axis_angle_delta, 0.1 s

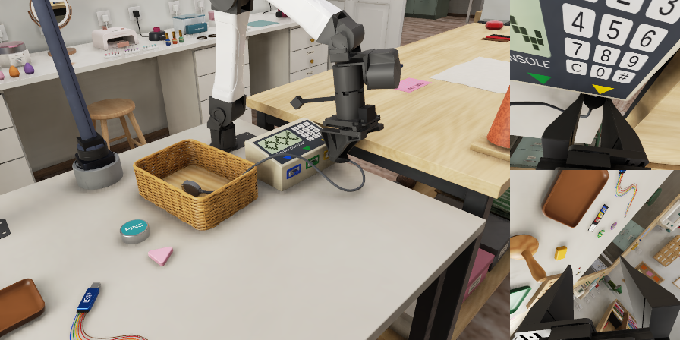R 291 -324 126, 78 16 -61, 28 78 56, 75. L 333 419 42, 18 1 -98, -6 100 0, 31. Camera 844 -187 448, -70 52 -49, 61 79 -4

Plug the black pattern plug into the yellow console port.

left position: -0.1 0.0 0.0; rotation: -0.05 0.77 -0.63 0.4; gripper: 2.1
